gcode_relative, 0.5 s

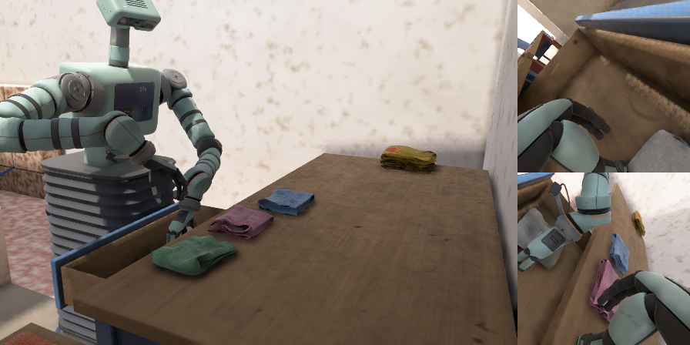R 457 -289 896, 29 -11 -95, 37 93 0, 40, tips 13 13 104, 18 66 105, 4 66 105. L 380 -158 693, 0 9 -100, 0 100 9, 38, tips 13 -14 104, 17 -64 105, 3 -65 105. Base. Camera 1065 -1082 1214, -41 88 -25, 90 43 1

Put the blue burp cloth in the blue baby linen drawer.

T1 G91 G1 X0.0 Y0.0 Z0.0 A0.0 B0.0 C0.0 S40.6
T2 G91 G1 X0.8 Y-5.8 Z29.6 A-3.1 B-0.1 C-0.1 S38.3
